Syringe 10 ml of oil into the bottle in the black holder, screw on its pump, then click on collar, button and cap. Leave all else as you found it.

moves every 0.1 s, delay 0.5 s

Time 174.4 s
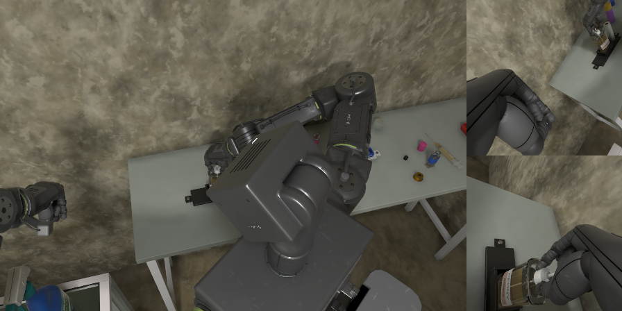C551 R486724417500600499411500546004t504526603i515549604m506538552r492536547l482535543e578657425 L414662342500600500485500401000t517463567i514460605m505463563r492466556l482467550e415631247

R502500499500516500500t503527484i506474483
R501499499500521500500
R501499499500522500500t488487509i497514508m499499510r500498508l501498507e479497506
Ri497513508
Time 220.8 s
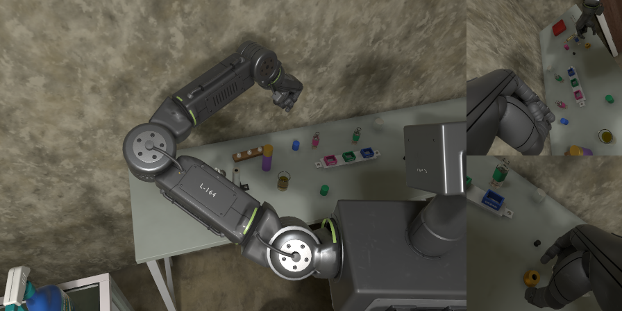C551 R650733424500600499511501599022t512515604i513564605m505537562r492534555l482533550e700660353 L534661419500600500415500447000t517463567i514460605m505463563r492466556l482467550e461630356

R500499499
hold
hold
R500499500
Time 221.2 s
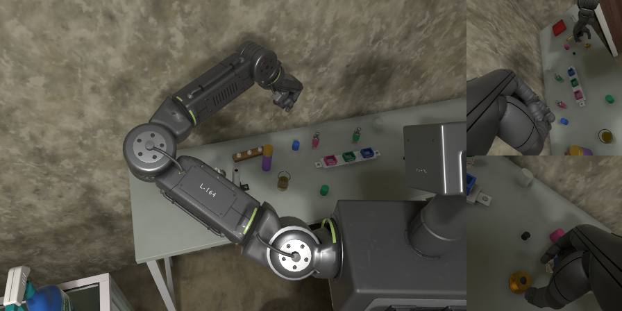C551 R657741432500600500520500598022t512515604i513564605m505537562r492534555l482533550e698662358 L534662419500600500415500447000t517463567i514460605m505463563r492466556l482467550e461631356

hold
hold
hold
hold
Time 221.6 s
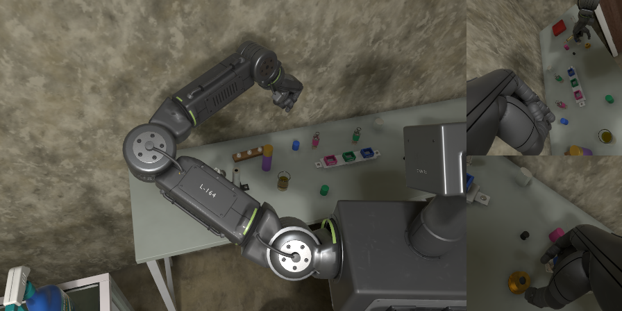C551 R657741432500600500520500598022t512515604i513564605m505537562r492534555l482533550e698662358 L534661419500600500415500448000t517463567i514460605m505463563r492466556l482467550e461631356

hold
hold
hold
hold
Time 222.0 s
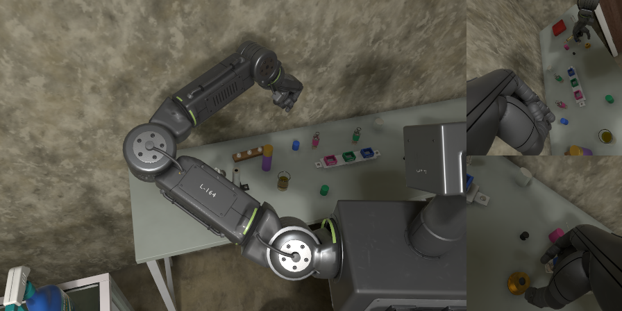C551 R657741432500600500520500598022t512515604i513564605m505537562r492534555l482533550e698662358 L534662419500600500415500448000t517463567i514460605m505463563r492466556l482467550e461631356

hold
hold
hold
hold
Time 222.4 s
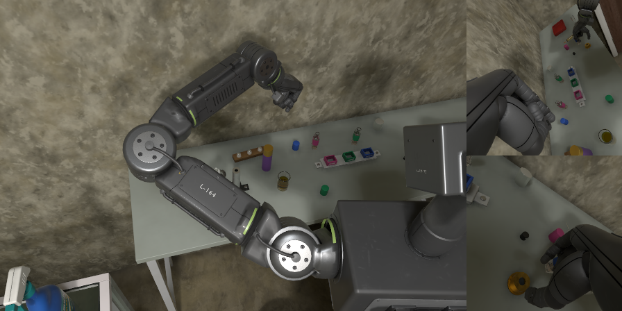C551 R657741432500600500520500598022t512515604i513564605m505537562r492534555l482533550e698662358 L534662419500600500415500448000t517463567i514460605m505463563r492466556l482467550e461631356

hold
Rt500498500i500502500m500500501
Rt500492501i501509501m499502513
Rt500483501i504517501m499512531
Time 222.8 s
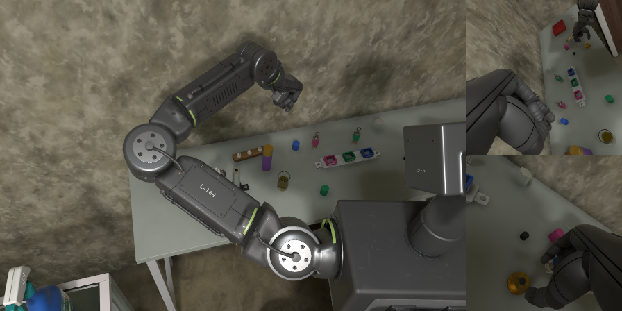C551 R657741432500600500520500598022t512515604i513564605m505537562r492534555l482533550e698662358 L534662419500600500415500448000t517463567i514460605m505463563r492466556l482467550e461631356

Rt500478499i505519500m500538540
Rt500482498i505516498m500549529
Ri504509498m501537512
Rm501522501
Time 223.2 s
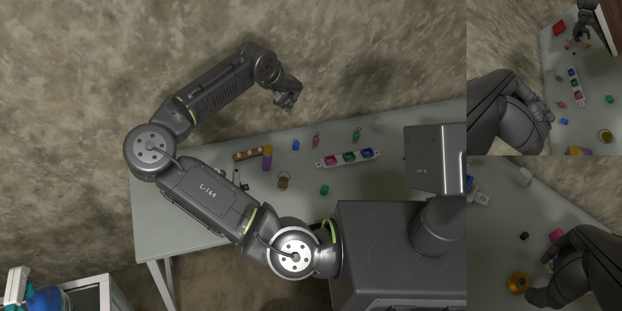C551 R657741432500600500520500598023t512514604i513565605m505536563r492534555l482533550e698662358 L534662419500600500415500448000t517463567i514460605m505463563r492466556l482467550e461631356

hold
hold
hold
hold
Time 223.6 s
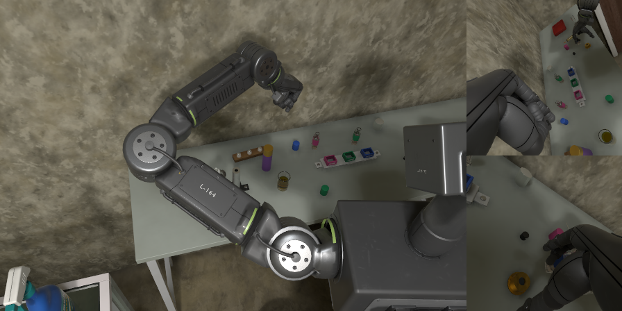C551 R657741432500600500520500598076t512492604i518587605m505576606r492534555l482533550e698662358 L534662419500600500415500448000t517463567i514460605m505463563r492466556l482467550e461631356

hold
hold
hold
hold
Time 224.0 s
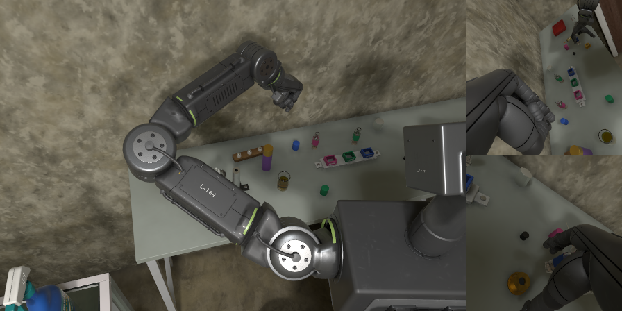C551 R657741432500600500520500598080t512490603i520589604m505589605r492534555l482533550e698662358 L534662419500600500415500448000t517463567i514460605m505463563r492466556l482467550e461631356

hold
hold
hold
hold
